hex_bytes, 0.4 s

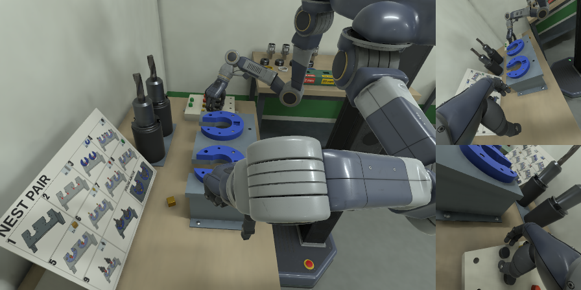R 13 597 975, 0 100 0, -67 0 -74, 42, tips 15 18 125, 24 75 126, 6 75 126, -10 40 66, -21 39 60. L 45 365 257, 0 100 0, 30 0 -95, 73, tips 14 -3 124, 24 -90 125, 6 -91 125, -10 -40 66, -21 -39 60. Base. Camera 656, 2 64 77, 100 -3 0

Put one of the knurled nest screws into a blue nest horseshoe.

8007FD81F800800800BBA8028498008007968007FF79E8038008008008008008008008008008008008003E9800800800800800800800800800800800800800800800800800800
